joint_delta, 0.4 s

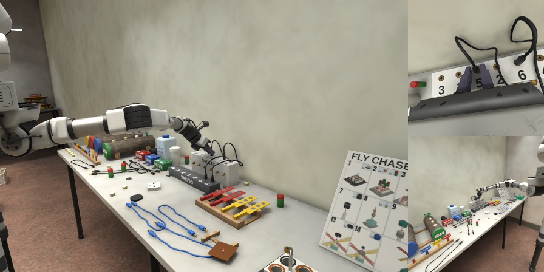R joints 37 98 -108 77 63 -44 60, 1003 -1 132, 71 0 -71, -1 -100 0, 20. Torso joints 620. Base. Camera 192 -1002 504, 60 77 -22, 78 -62 -4

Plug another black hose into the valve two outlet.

R512509505523497492510508 B500500500
